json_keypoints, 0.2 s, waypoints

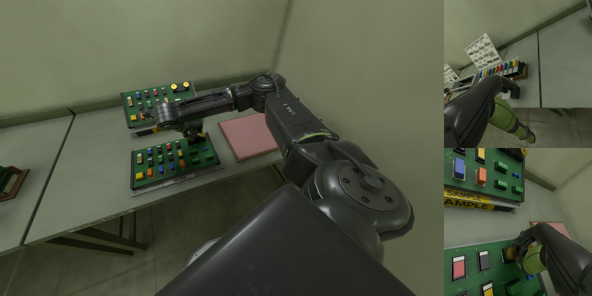R 518 -203 52, -1 0 -100, 54 -84 -1, 0, tips 7 41 120, 25 60 125, 5 52 121, -10 43 56, -22 42 51. L 436 378 263, 0 0 -100, -98 -20 0, 96, tips 15 12 123, 21 -106 124, 4 -106 125, -13 -107 122, -28 -104 102. Base. Head -36 51. Camera 82 -47 523, 51 -38 -77, -59 -80 0
{"right": {"points": [519.5, -202.9, 171.9, 512.4, -194.9, 51.9, 523.1, -211.8, 51.8], "thumb": [6.9, 41.4, 120.4], "index": [24.9, 60.2, 125.4], "middle": [5.4, 51.8, 121.5], "ring": [-9.8, 42.7, 55.5], "little": [-21.7, 42.0, 50.9]}, "left": {"points": [437.0, 378.1, 383.4, 379.6, 366.2, 263.7, 493.3, 389.2, 263.1], "thumb": [15.0, 12.0, 123.1], "index": [21.1, -105.6, 124.2], "middle": [4.0, -106.2, 125.3], "ring": [-12.5, -106.9, 121.5], "little": [-28.1, -104.4, 102.2]}, "base": [0.0, 0.0, 0.000], "head": [-0.637, 0.884]}

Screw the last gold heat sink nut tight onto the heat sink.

{"right": {"points": [523.0, -198.0, 173.8, 514.6, -186.7, 53.9, 528.6, -208.2, 53.6], "thumb": [13.9, 32.3, 123.4], "index": [23.9, 63.2, 125.5], "middle": [6.4, 64.8, 124.5], "ring": [-9.8, 41.7, 59.5], "little": [-21.7, 41.0, 53.9]}, "left": {"points": [437.8, 379.3, 382.9, 380.3, 367.3, 263.3, 494.0, 390.4, 262.6]}}
